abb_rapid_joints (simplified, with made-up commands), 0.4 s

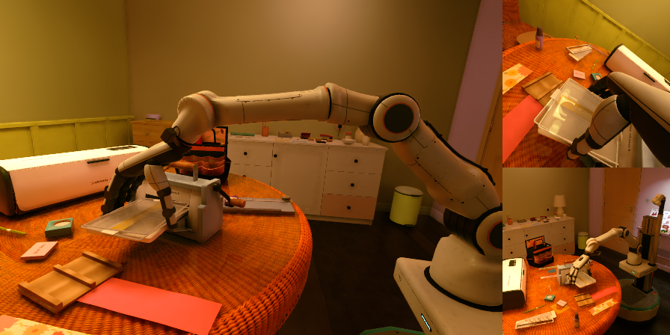R joints -9 43 54 -15 53 -1, 870 153 91, 1 12 -99, 100 -2 0, 136, tips 20 -17 174, 30 152 175, 6 149 178, -18 150 173, -40 145 147. Torso joints 285. Base. Camera 517 655 363, 17 -96 -24, -98 -19 5
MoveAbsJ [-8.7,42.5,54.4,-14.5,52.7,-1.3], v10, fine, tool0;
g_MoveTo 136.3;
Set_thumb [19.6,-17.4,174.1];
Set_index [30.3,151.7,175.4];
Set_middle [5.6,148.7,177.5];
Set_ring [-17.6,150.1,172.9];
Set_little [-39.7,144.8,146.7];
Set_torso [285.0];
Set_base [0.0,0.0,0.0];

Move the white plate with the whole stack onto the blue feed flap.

MoveAbsJ [-9.5,41.9,55.3,-16.4,52.3,1.5], v20, fine, tool0;
g_MoveTo 131.3;
Set_thumb [20.3,21.6,180.1];
Set_index [28.9,127.4,181.2];
Set_middle [6.1,137.4,178.2];
Set_ring [-17.8,143.1,174.4];
Set_little [-39.7,144.6,146.8];
Set_base [-0.1,-0.1,0.0];
